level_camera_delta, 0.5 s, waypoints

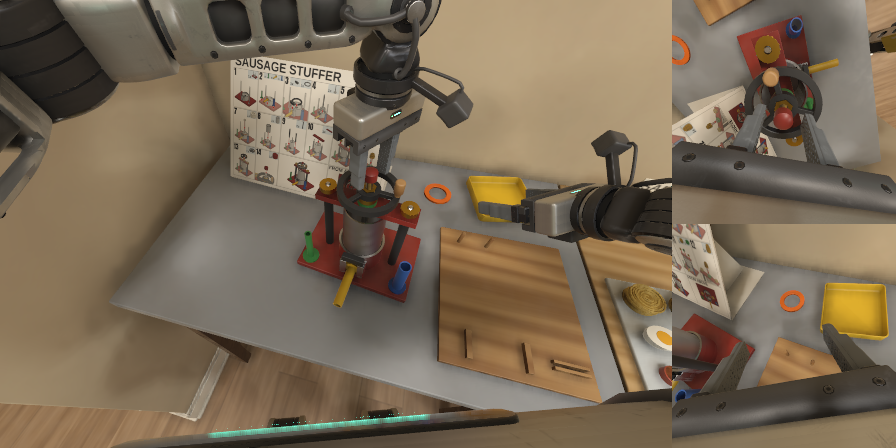R 305 354 310, -23 66 71, 95 0 30, 90. L 53 279 303, 0 100 0, -77 0 -64, 44. Base. Head -4 54. Camera 530, 0 81 59, 100 0 0

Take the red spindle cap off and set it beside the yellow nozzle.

R500500500 L500492500500500500456 B500500500
